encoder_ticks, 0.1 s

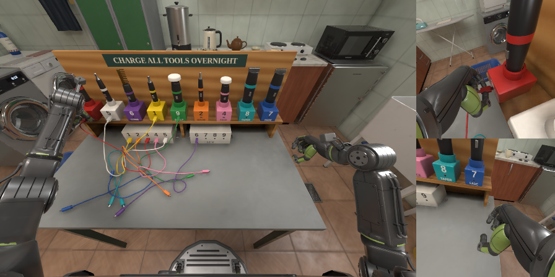R joints 4 36 20 121 50 -84 32, 447 -337 115, 17 42 -89, 96 -28 5, 17, tips 17 25 107, 17 69 107, 6 44 74, -10 40 66, -21 39 60. L joints 52 45 -21 69 10 -86 90, 608 565 151, 43 2 -90, -1 -100 -3, 2, tips 16 -35 106, 18 -60 109, 6 -45 62, -10 -43 56, -22 -42 50. Torso joints 387. Base. Head 0 46. Camera 101 1 557, 70 0 -72, 0 -100 0
2098,2461,2276,3428,2619,1096,2413,17,17,25,107,17,69,107,6,44,74,-10,40,66,-21,39,60,2642,2555,1808,2829,2163,1068,3071,2,16,-35,106,18,-60,109,6,-45,62,-10,-43,56,-22,-42,50,387,0,0,2048,2048,2570

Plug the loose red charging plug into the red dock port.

2098,2461,2275,3427,2619,1096,2413,17,17,25,107,17,69,107,6,44,74,-10,40,66,-22,40,59,2659,2540,1801,2814,2147,1060,3085,0,23,-64,84,26,-29,81,6,-45,62,-10,-43,55,-22,-42,50,387,0,0,2048,2047,2569
